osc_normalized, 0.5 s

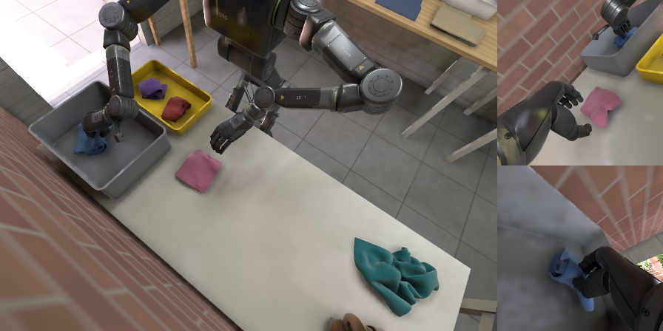R 613 -230 54, 8 -30 -95, 73 -63 26, 6, tips 17 39 123, 21 60 126, 3 59 126, -12 52 122, -28 54 109. L 378 203 152, 22 -10 -97, -90 37 -24, 49, tips 15 -15 124, 21 -79 125, 4 -80 126, -13 -79 121, -27 -82 109. Base. Camera 706 493 892, -38 -20 -90, -60 80 7

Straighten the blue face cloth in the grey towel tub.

[0.023, -0.024, 0.214, 0.138, 0.029, 0.080, 1.00, -0.003, -0.025, 0.014, -0.001, 0.013, 0.008, -0.001, 0.007, 0.007, -0.002, -0.007, 0.002, 0.000, 0.000, 0.000, -0.002, -0.001, 0.001, 0.000, 0.000, 0.000, -0.04, 0.000, 0.000, 0.000, 0.000, 0.000, 0.000, 0.000, 0.000, 0.000, 0.000, 0.000, 0.000, 0.000, 0.000, 0.000, 0.000, 0.000, 0.000]
